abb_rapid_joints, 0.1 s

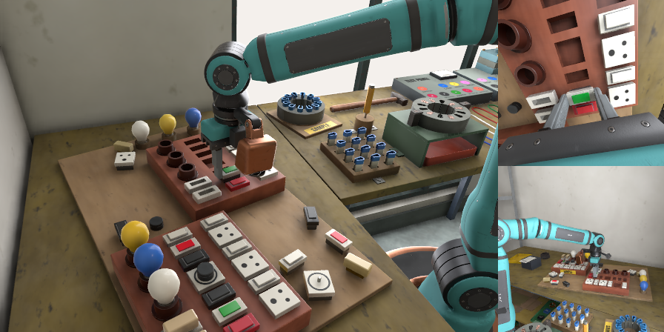R joints 23 -1 109 0 71 -130, 592 -220 78, 0 0 -100, -95 -31 0, 47. Base. Camera 747 477 568, -23 -80 -56, -97 26 3
MoveAbsJ [22.6,-0.7,109.2,0.3,71.4,-130.5], vmax, fine, tool0;
g_MoveTo 46.7;
Set_base [0.0,0.0,0.0];

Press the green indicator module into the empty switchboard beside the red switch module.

MoveAbsJ [22.5,-0.4,110.0,0.3,70.3,-130.4], vmax, fine, tool0;
g_MoveTo 35.7;
Set_base [0.0,-0.2,0.0];
